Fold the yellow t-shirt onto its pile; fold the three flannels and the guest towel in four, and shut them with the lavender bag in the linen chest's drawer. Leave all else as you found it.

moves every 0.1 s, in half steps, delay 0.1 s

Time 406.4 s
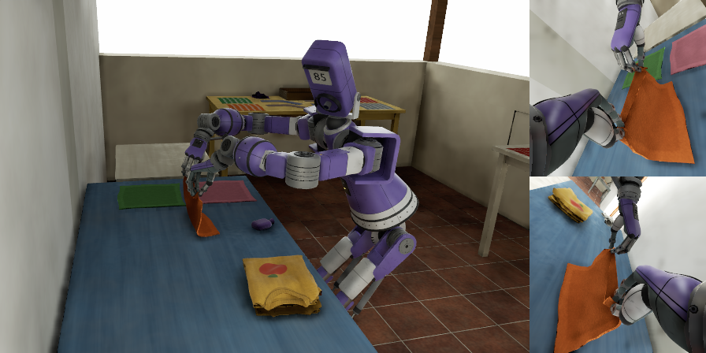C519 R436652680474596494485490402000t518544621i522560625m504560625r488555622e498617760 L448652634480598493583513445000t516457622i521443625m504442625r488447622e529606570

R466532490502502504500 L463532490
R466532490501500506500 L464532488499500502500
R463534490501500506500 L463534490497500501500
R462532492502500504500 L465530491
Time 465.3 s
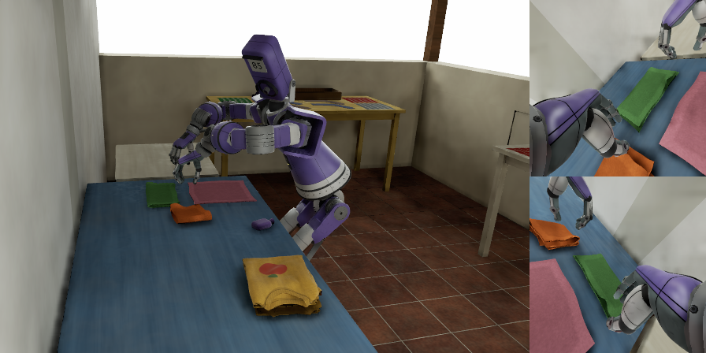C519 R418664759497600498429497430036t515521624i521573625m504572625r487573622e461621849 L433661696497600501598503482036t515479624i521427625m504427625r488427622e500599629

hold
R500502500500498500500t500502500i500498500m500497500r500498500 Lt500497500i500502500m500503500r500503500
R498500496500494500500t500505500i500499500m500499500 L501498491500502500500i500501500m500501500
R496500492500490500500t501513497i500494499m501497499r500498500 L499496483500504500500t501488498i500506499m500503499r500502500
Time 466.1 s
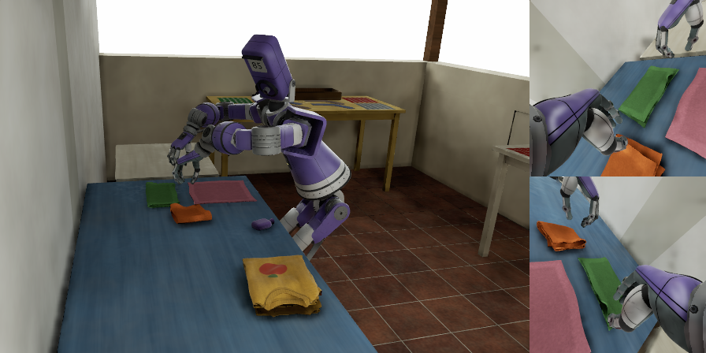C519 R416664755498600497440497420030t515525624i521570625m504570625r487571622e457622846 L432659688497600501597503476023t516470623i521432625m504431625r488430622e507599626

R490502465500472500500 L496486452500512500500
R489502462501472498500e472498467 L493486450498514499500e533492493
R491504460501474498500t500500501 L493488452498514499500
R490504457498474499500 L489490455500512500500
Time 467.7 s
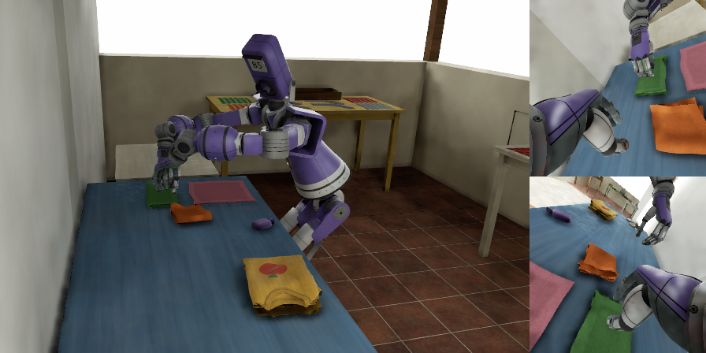C519 R410673710501600499517499402030t515524625i521569626m504570625r487571622e437630798 L420654649500600500579500438030t515476624i521431626m504430626r488430622e510602625

R501544467502484501500 L479498467498512499500
R500546486503490502500e503512473 L483500472500510500500
R501542496503496502500e502508487 L487500479500506500500
R501534498503498502500 L491500484499504502500
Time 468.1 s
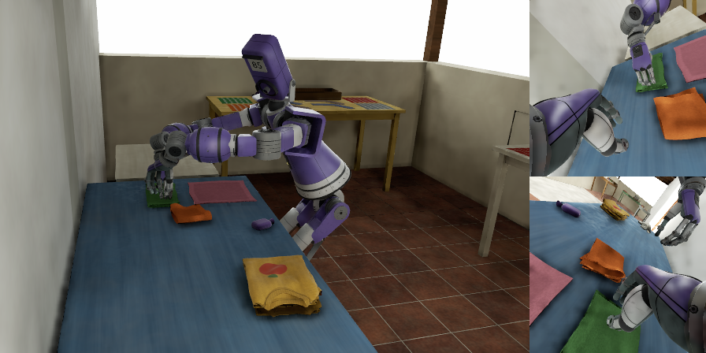C519 R410682705500600501526501403030t515524625i521569626m504570625r487571622e437632791 L416654643500600500574500432030t515476624i521431626m504430626r488430622e505603627

R500522500
hold
hold
hold
R500500500
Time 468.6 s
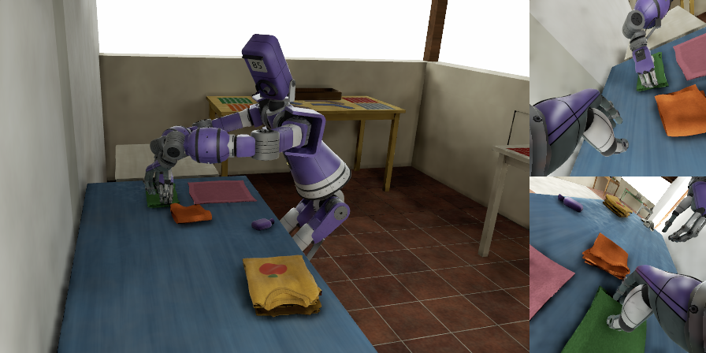C519 R410685705500600502526502403030t515524625i521569626m504570625r487571622e438633790 L416654642500600500573500432030t515476624i521431626m504430626r488430622e505603627

R500504500
R500508500
R500510500
R500510500
R500510500
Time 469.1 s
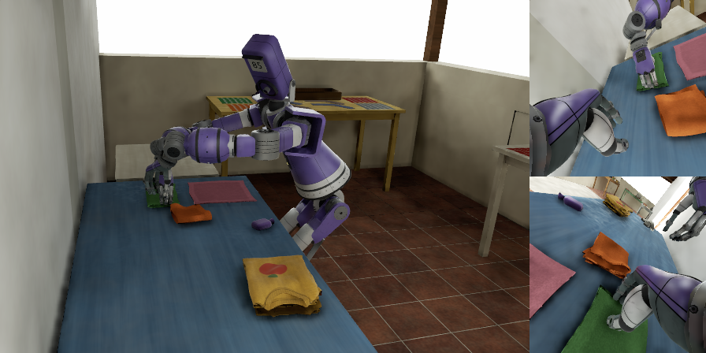C519 R410686705500600502526502403030t515524625i521569626m504570625r487571622e438634790 L416654642500600500573500432030t515476624i521431626m504430626r488430622e505603627

R500510500
Ri500501500
R499510502m501501501
Rt500500499
hold
Rm500502501
R502512501i501502500
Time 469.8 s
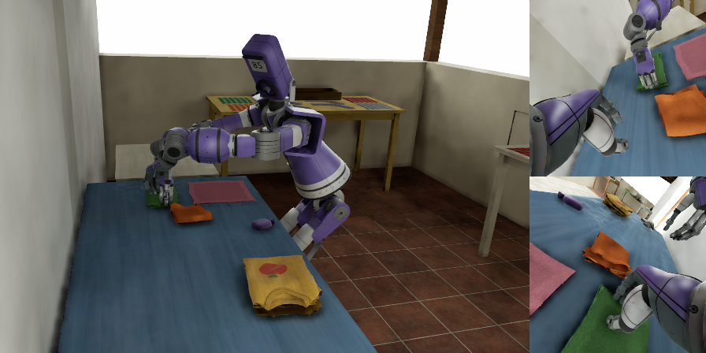C519 R410687705499600502526502403031t515523624i521569625m504569625r487571622e438634790 L416654642500600500573500432030t515476624i521431626m504430626r488430622e505603627

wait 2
Ri500501500m500501501r500498500
Rt500507499i499496499m500499500r500494500
Rt501515497i499492498m500497499
R501510503t501519496i499490498m500496499
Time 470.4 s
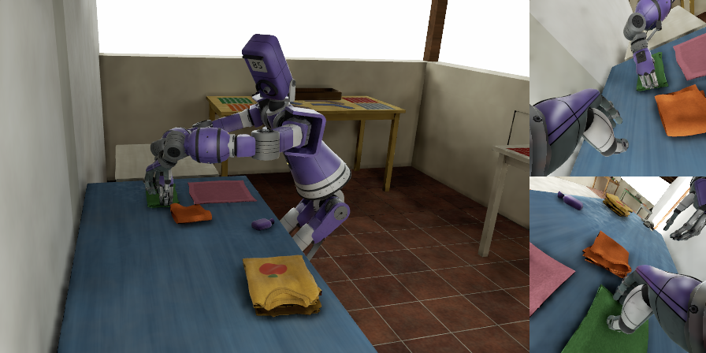C519 R410687705499600502526502403024t515528623i521567624m504568624r487566622e438634790 L416654642500600500573500432030t515476624i521431626m504430626r488430622e505603627

Rt501513497m500496500r500498500
R501510503t501505499i500496500r500498500
Rt501500500i500499500m500499501r500498500
R499510502t500496501i500501501m500502501r500501500
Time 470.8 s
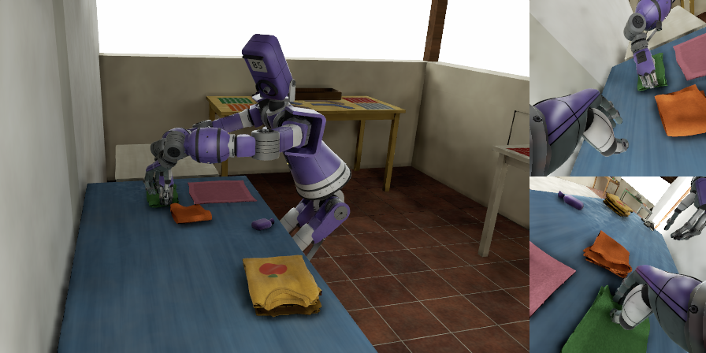C519 R410687705499600502526502403013t516536622i520563624m504564624r487564622e438635790 L416654642500600500573500432030t515476624i521431626m504430626r488430622e505603627

R499510504t500493502i500503501r500503500
Rt499492502i501504501m500503501r500504500
R498512506t499494502i501503501m500501501r500501500
Rt500498501i500501500r500497500
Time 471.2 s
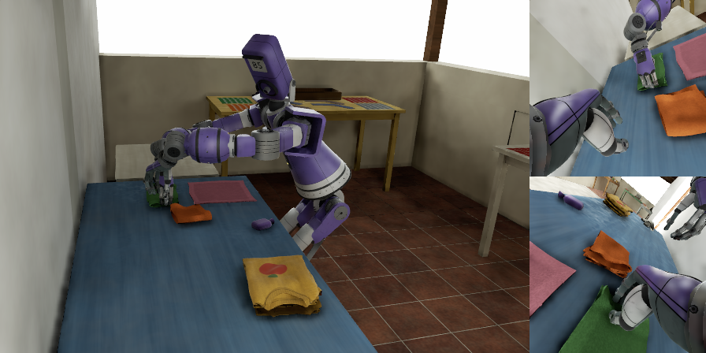C519 R410687705499600502526502403018t515532623i521564625m504566625r487567622e438635790 L416654642499600500573500432030t515476624i521431626m504430626r488430622e505603627

R498512506t501507499i500496499m500498500r500495500
Rt502517494i500490497m500495498
R500512507t503525490i499485495m500493497
Ri499486496m500494498r500498500
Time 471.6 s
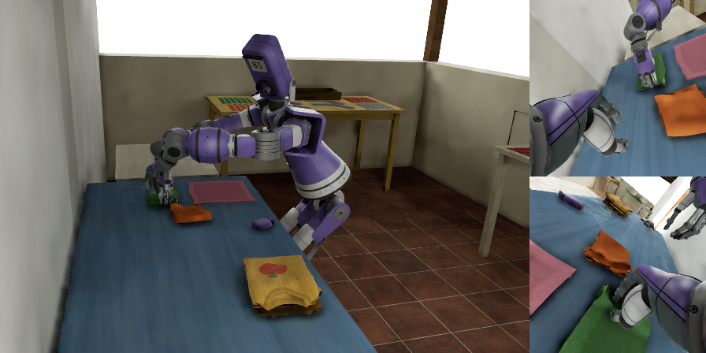C519 R410688706499600502526502403004t516542620i521559623m504561623r487562622e438635790 L416654642500600500573500432030t515476624i521431626m504430626r488430622e505603627

R499508504m500496499
R498510506t502517493m500496499r500498500
Ri500487495m500495499r500497500
R498512506t502518492i500486495
R498512506i500485495m500494499r500498500
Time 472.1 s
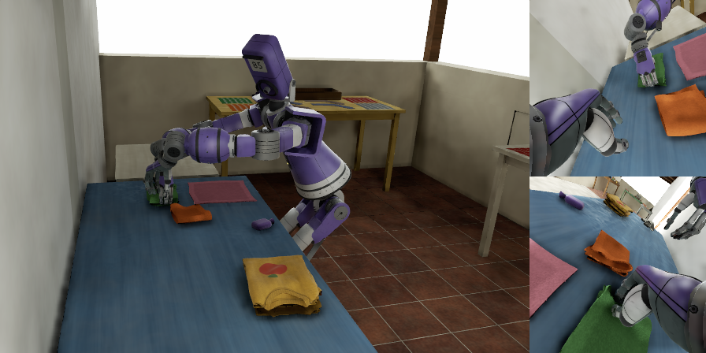C519 R410688706500600502526502403002t516543620i520560624m504560623r487560622e438635791 L416654642499600500573500432030t515476624i521431626m504430626r488430622e505603627

R497512508t502518492r500498500
Rm500494498
R499512509t502519491i499484494m500494498r500498500
Ri499483494m500493498
